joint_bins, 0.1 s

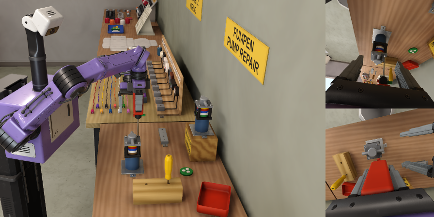R joints 137 -9 70 67 -3 -108 81, 421 124 296, 0 -1 -100, -34 94 -1, 46. L joints 149 89 54 137 -35 -87 5, 365 197 232, 19 -53 -83, 94 34 0, 80. Torso joints 728. Base. Camera 814 -1216 938, -19 88 -43, 97 23 4

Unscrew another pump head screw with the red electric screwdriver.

128 128 128 127 129 127 128 98 128 128 128 128 128 128 128 218 128 128 128 128
